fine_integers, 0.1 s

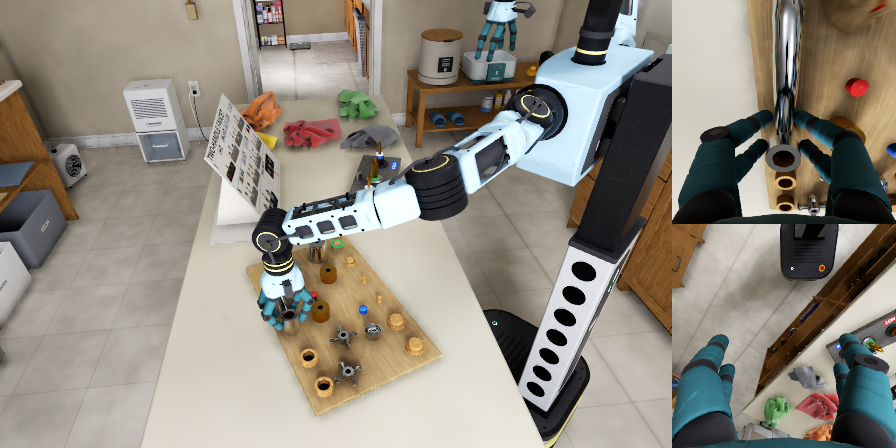R 363 -192 369, 0 0 -100, 0 100 0, 112, tips 19 -66 131, 19 66 131, -19 66 131, -19 -66 131. L 285 712 41, -4 2 -100, -34 -94 0, 20, tips 18 17 131, 19 -19 131, -19 -26 131, -19 25 131. Base. Camera -259 1073 767, 58 -55 -61, -71 -70 -4
36295,-19186,36856,5,-31399,-8,11170,1858,-6587,13115,1857,6572,13121,-1857,6572,13120,-1857,-6572,13121,28467,71192,4079,-30864,5386,677,2033,1830,1726,13106,1857,-1927,13079,-1857,-2621,13112,-1857,2546,13113,0,0,0

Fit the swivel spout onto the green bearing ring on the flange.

36292,-19194,36855,5,-31400,-10,11170,1858,-6583,13116,1857,6567,13122,-1857,6567,13122,-1857,-6567,13122,28460,71178,4088,-30861,5385,671,1332,1880,1486,13108,1857,-1526,13079,-1857,-2529,13098,-1857,2523,13080,5,-8,-2
